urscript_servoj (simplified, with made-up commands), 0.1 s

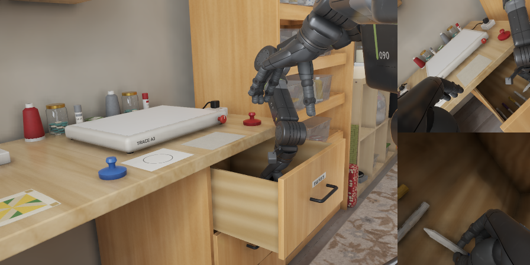R joints 67 54 -122 119 27 -76 133, 268 -276 19, -33 8 -94, 66 -69 -29, 1, tips 16 35 124, 18 57 126, 6 45 63, -10 43 56, -22 42 51. L joints 98 43 -86 142 61 -60 51, 346 19 365, 4 -13 -99, -54 83 -14, 96, tips 15 12 123, 21 -106 124, 4 -106 125, -13 -107 122, -28 -104 102. Torso joints 188. Camera 569 703 484, -6 -97 -24, -100 7 -6
right: servoj([1.1719, 0.9483, -2.1254, 2.0805, 0.4758, -1.3295, 2.3276])
right: rq_move(254)
right: set_thumb([0.016, 0.035, 0.124])
right: set_index([0.018, 0.057, 0.126])
right: set_middle([0.006, 0.045, 0.063])
right: set_ring([-0.010, 0.043, 0.056])
right: set_little([-0.022, 0.042, 0.051])
left: servoj([1.7166, 0.7436, -1.5008, 2.4747, 1.0562, -1.0484, 0.8829])
left: rq_move(0)
left: set_thumb([0.015, 0.012, 0.123])
left: set_index([0.021, -0.106, 0.124])
left: set_middle([0.004, -0.106, 0.125])
left: set_ring([-0.013, -0.107, 0.122])
left: set_little([-0.028, -0.104, 0.102])
set_torso([0.188])

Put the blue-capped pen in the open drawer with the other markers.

right: servoj([1.1690, 0.9459, -2.1251, 2.0768, 0.4741, -1.3280, 2.3295])
right: set_thumb([0.019, 0.051, 0.119])
right: set_index([0.019, 0.040, 0.119])
right: set_ring([-0.011, 0.043, 0.056])
left: servoj([1.6729, 0.8396, -1.5586, 2.5088, 1.0831, -0.8973, 0.6669])
